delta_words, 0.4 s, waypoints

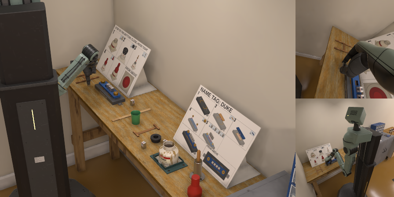R -340 1290 2346, 0 100 0, -16 0 99, 4, tips 19 39 148, 22 70 150, 8 53 77, -13 51 68. Base. Camera 1366, 0 52 86, 100 0 0

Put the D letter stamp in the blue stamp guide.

R right 17 up 27 near 1 cw 17 close 4t503515496i502485495m500501499r500501499 B500500500
